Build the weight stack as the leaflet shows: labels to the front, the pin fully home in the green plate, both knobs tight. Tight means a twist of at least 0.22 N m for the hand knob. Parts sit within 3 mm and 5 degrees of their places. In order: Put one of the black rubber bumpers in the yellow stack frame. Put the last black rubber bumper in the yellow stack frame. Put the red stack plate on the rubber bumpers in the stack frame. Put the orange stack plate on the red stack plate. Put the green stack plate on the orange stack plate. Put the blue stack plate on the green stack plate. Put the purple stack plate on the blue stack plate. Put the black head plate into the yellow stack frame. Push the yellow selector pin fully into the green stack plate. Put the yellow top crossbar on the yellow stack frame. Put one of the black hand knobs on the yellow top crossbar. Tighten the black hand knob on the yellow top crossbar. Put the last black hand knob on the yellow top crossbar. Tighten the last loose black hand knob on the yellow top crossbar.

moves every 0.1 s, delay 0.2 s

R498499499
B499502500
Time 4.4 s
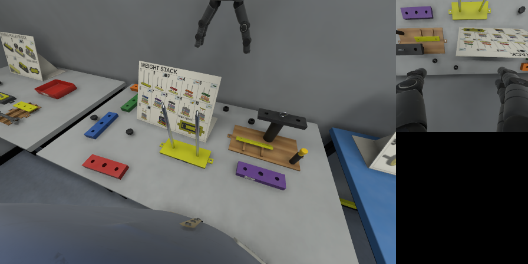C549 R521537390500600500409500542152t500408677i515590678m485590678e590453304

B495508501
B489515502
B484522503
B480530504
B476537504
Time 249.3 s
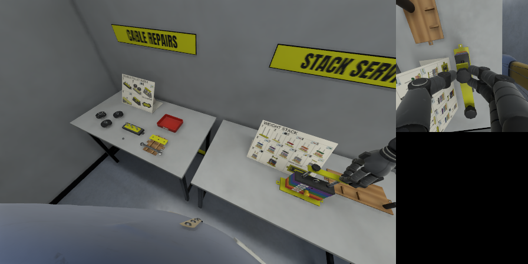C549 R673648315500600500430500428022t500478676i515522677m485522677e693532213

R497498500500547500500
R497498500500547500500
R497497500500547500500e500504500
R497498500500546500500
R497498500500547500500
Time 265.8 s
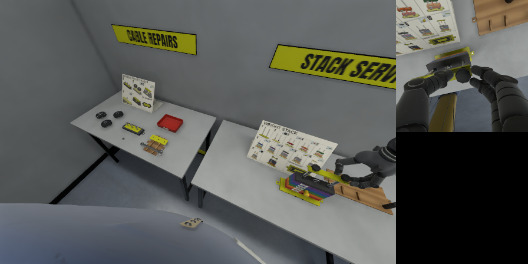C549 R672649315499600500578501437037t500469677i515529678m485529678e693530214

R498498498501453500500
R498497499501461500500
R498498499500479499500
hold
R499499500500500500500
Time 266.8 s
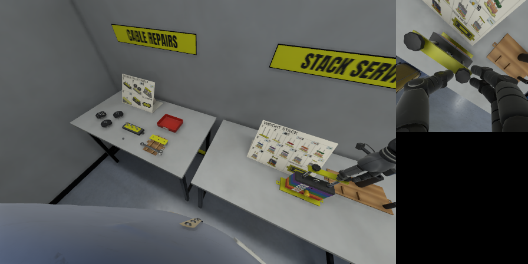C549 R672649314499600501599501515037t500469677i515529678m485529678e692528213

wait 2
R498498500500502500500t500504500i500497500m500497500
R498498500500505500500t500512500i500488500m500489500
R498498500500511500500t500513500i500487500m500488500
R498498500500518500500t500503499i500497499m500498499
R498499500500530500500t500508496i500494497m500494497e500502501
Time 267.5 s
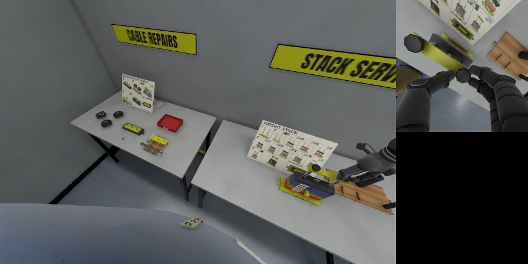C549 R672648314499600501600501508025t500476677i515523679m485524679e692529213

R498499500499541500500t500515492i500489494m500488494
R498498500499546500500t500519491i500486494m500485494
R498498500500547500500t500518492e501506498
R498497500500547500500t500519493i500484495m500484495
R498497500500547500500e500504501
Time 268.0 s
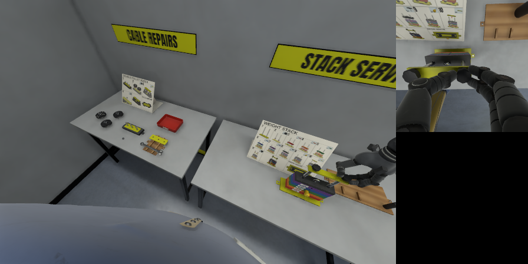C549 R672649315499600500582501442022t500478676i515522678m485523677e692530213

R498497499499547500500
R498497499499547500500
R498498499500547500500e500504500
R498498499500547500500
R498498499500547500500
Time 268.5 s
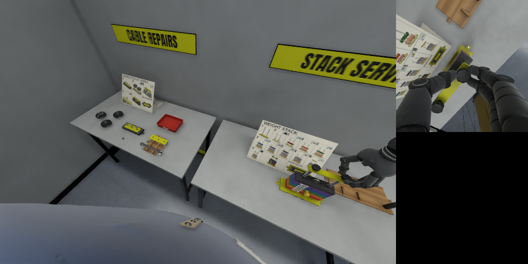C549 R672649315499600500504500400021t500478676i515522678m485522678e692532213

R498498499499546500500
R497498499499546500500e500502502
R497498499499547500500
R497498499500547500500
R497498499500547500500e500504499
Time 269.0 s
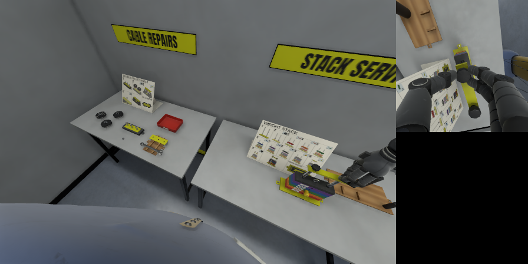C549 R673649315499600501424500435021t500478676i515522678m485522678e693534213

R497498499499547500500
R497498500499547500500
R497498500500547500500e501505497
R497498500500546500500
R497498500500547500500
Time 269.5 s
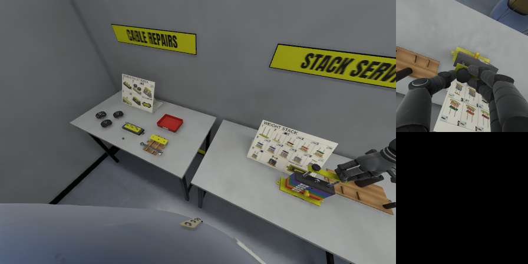C549 R673649314500600500402500521021t500478676i515521678m485522678e693536212

R497498500500547500500e500502499
R497498500500546501500
R497498500500547501500
R497498500500547500500e500505500
R497498500500547500500
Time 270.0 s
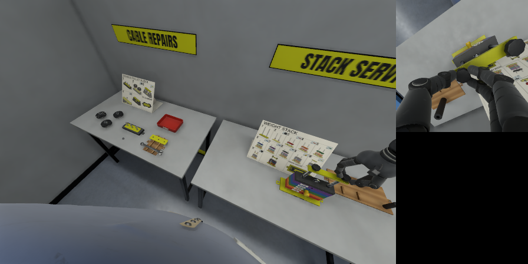C549 R673649314499600500457499590021t500478676i515521678m485522678e693537211

R497498500500547500500e500503499
R497498500500547500500
R497498501500547500500
R497498501500543500500e500504501
R497498500500528500500
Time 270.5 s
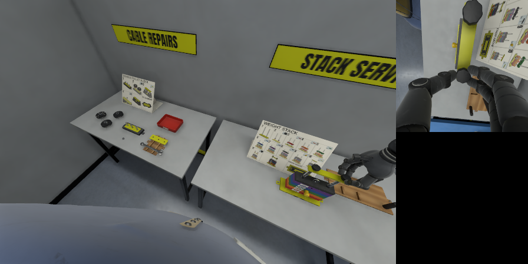C549 R672649314499600500545500589021t500478676i515521678m485522678e694539211

R498498500500513500500
R498498500500508500500
R498498500500507500500t500517493i500487495m500487496
R498498500500507500500t500518492i500486494m500486495
R498498500500507500500t500520492i500485494m500485495
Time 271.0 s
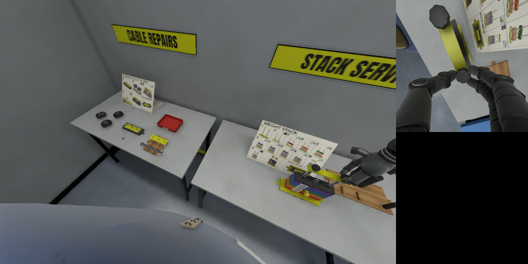C549 R672649314499600500577500564021t500478676i515521678m485522678e694540211

R498498500500507500500
R498497500500507500500t500519492
R498498500500507500500
R498498500500507500500t500516494i500487496m500487496
R498497500500507500500t500518493i500486495m500486495e500498499
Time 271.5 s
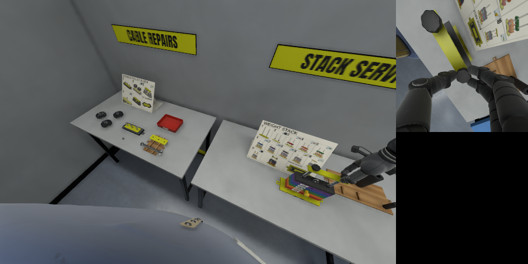C549 R672649314499600500585500553021t500478676i515521678m485522678e694541211

R498498500500507500500t500519492i500485495m500485495
R498498500500505500500t500517493i500487495m500487495e501508497
R498498500501503500500t500514494i500488496m500489496e501521495
R499498500500502501500t500516494i500487496m500487496e502524494
R499498499500501500500t500518493i500485495m500485495e501516496
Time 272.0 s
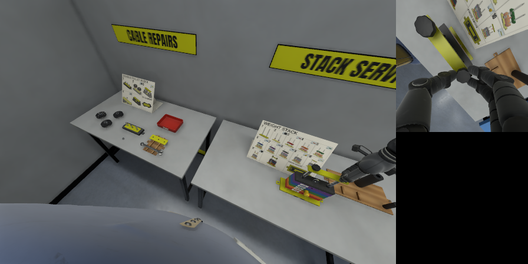C549 R672649314499600500590500543022t500478676i515522678m485522678e694542211

Rt500517494i500487496m500487496
R498498500500500500500t500515494i500489496m500489496
Rt500514495m500490497
Rt500510497i500492498m500493498
R499498500500498500500t500503499i500498499m500498499
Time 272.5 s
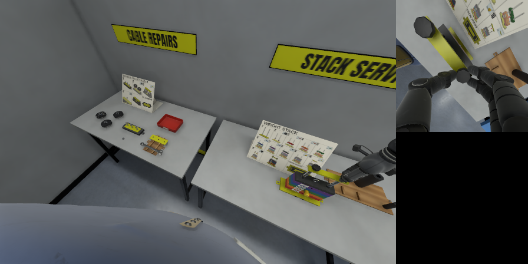C549 R672649314499600501591501542022t500477676i515521678m485522678e694548210

R499498499500493500500t500499500i500501500m500501500e500494499
R498498499500482500500t500498500i500502500m500502500e500484499
R499498499500472500500t500497500i500503500m500503500e499478502
R499498499501468500500t500496500i500505500m500504500e498481502
R499498499501467500500t500495500i500505500m500505500
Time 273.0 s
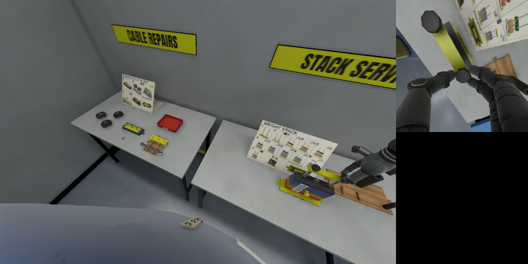C549 R672649314499600500581501559027t500475677i515524678m485524678e694544211

R499499498501467500500t500497500m500503500
R500499499500463500500e500497500
R500498499500458500500
R499497500501454500500
R499499499501453500500e500499499
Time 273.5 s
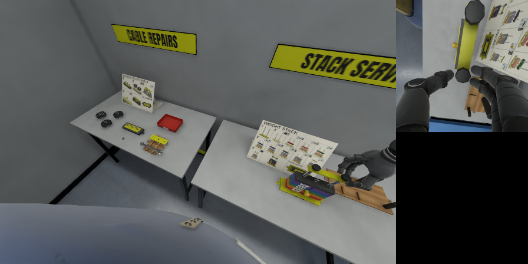C549 R673648314499600501525500597036t500470677i515529678m485529678e693538211

R499499499501454499500
R499498500501454499500
R499498500500453500500e500499502
R500498501500453500500
R499498501501454500500e500498500
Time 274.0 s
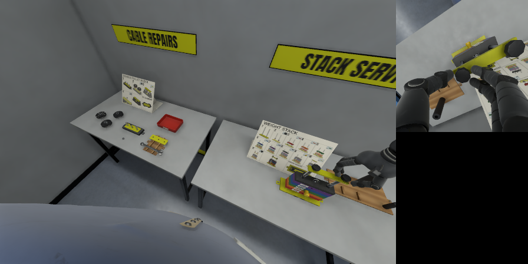C549 R673649314499600501439499579036t500470677i515529678m485529678e694537211

R498499500501454500500
R498498500501453500500e499497503
R498498500501453499500
R498498501501453499500
R498498500500453500500e500497502
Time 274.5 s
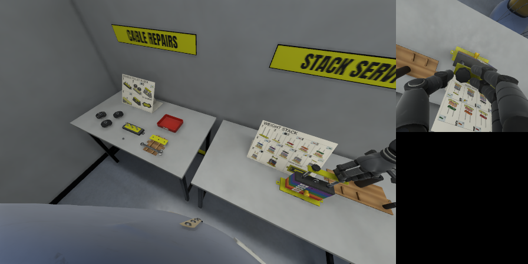C549 R673649315499600501400499500036t500470677i515529678m485529678e693535212

R498498501500453500500
R498498501501453500500e499495502
R498499500501454500500
R498498500501454500500
R497498499501453500500
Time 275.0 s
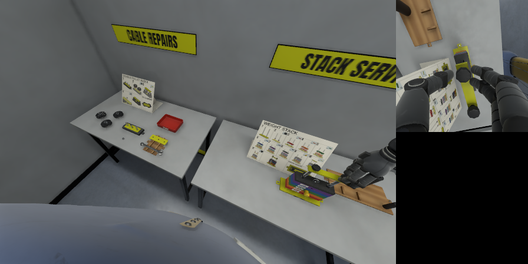C549 R673649315499600500439499421036t500470677i515529678m485529678e693533213

R497499499501453500500e500498500
R497499499501453499500
R497498499501454499500e499496501
R498498499500454500500
R498497500500453500500
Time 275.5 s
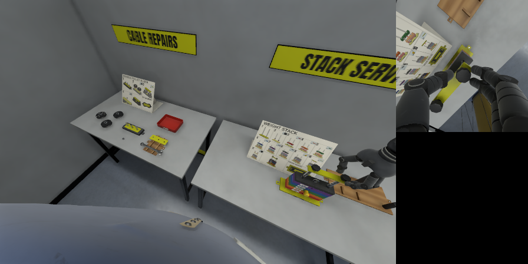C549 R672649315499600501525501403036t500470677i515529678m485529678e693532213

R498499499501455500500
R498499498501457500500
R498498498501458500500
R498498499501457500500
R498498499500455500500e500497501
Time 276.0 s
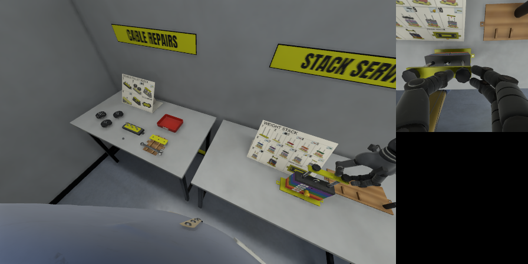C549 R672649315499600501590501457036t500470677i515529678m485529678e693530213

R498498499500466500500
R499498500500485500500
R499499499
hold
Rt500502500i500498500m500499500
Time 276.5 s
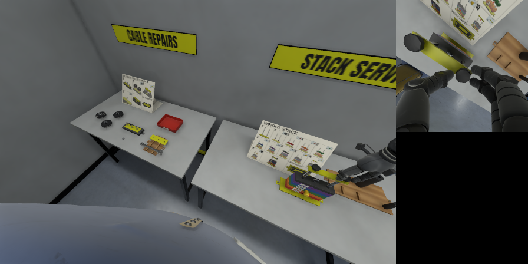C549 R672649314499600500599501512036t500470677i515529678m485529678e692529213

R498498500500502500500t500510500i500490500m500491500
R498498500500504500500t500513500i500487500m500488500
R498498500500508500500t500504499i500493499m500492500
R498499500500514499500t500505497i500497498m500497498
R498499500500525499500t500513494i500491496m500492496e500502501
R498498500500538500500t500521491i500486494m500487494
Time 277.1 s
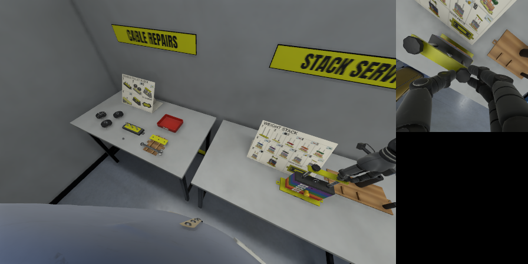C549 R672649315498600500600502505024t500476678i515522679m485523679e693530213

R498498500500545500500t500519492
R499498500500547500500t500520492i500485494m500485495e500504501
R499497500499547500500
R499497500499546500500
R499498500500546500500e501506497
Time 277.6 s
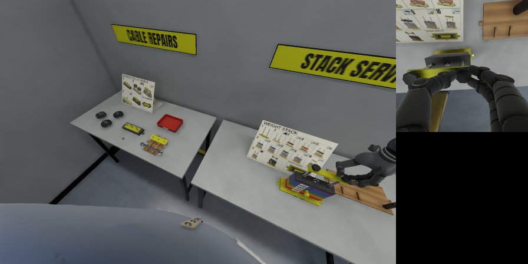C549 R672649315499600501579501438022t500478676i515522678m485523677e692531213

R499498500500547500500
R499497500499547500500
R499497500499547500500e500502501
R498498499500547500500
R498498499500546499500
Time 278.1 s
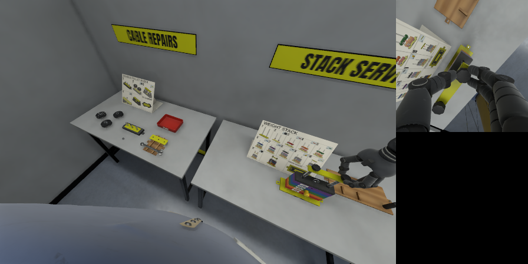C549 R673649315499600500500500400022t500478676i515522678m485523678e693534213

R498498499499546500500e501505499
R498498499499547500500
R498498499499547500500e501503498
R498497499500547500500
R498498500500547500500
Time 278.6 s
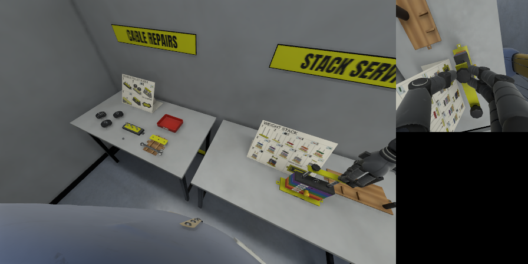C549 R673649315499600501421500438022t500478676i515522678m485523678e693535212

R498498500499547500500e500503501
R497497500499547500500
R497498500499547500500
R497498500500546500500e500504499
R499498501501482500500i500487495m500484494
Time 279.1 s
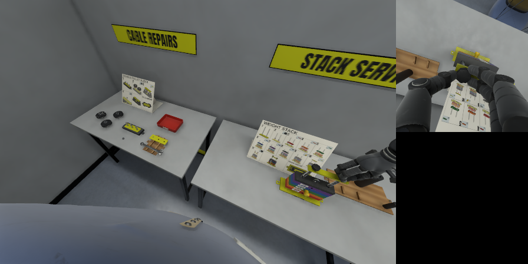C549 R673649314499600500403499524022t500478676i515521678m485523678e693536212

hold
hold
hold
hold
R499498500500504500500
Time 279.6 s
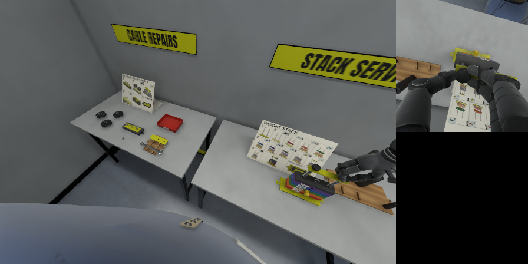C549 R673649314499600501404499527021t500478676i515521677m485522677e693537211

R499498500500509500500
R498498500500510499500
R498498500500509499500
R499498501500506500500
hold
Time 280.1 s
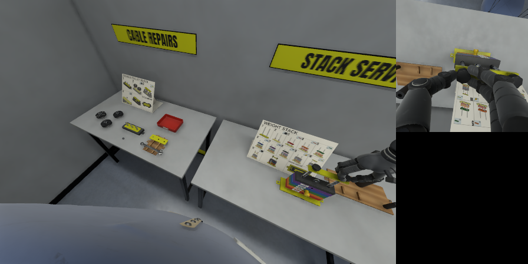C549 R673649314499600500407499538021t500478676i515521677m485523677e693537211

hold
Rt500515495i500490497m500488496
R499496500t500505498i500497499m500496499e500498498
R499490500t500499500i500501500m500501500e499490499
R499481500t500498500i500502500m500502500e498484498
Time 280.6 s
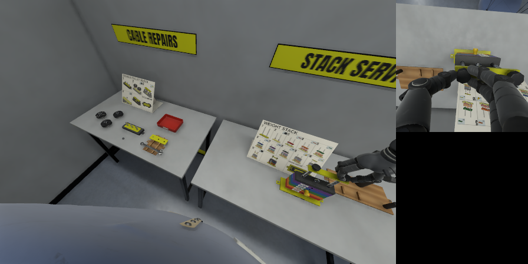C549 R673649314499600500409499542022t500478676i515521677m485523678e694537212

R497472498t500497500i500502500m500503500e498486495
R495467493t500493500i500506500m500506500e499491488
R491467484t500485500i500515500m500514500e499495482
R487470476t500479500i500522500m500521500e499499476
R487475475t500474500i500526500m500526500e498496476
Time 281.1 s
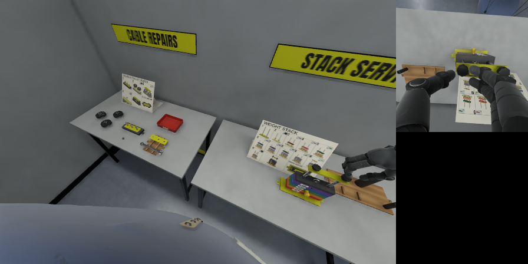C549 R672636312499600501410499543033t500472676i515526678m485528678e693531208

R487479476t500473500i500527500m500527500e497491478
R487481478t500477500i500526500m500526500e496486480
R488482479t500483500m500516500e495485481
R488483479e495487480
R489485482e495488483
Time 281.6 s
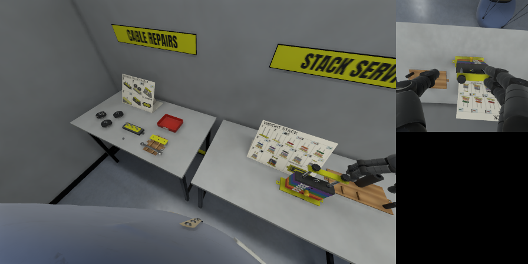C549 R666624299500600501410499543108t500435677i515565678m485566679e691526196

R492489486e496491487
R495493492i500501500
hold
hold
hold
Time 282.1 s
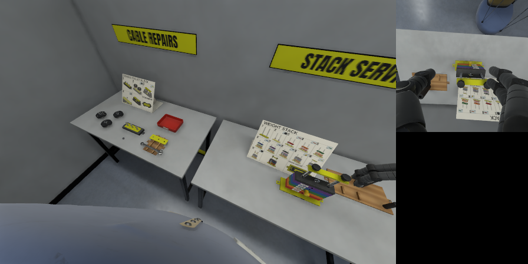C549 R663619292499600501410499543119t500428677i515570678m485570679e689520188

hold
hold
hold
hold
hold
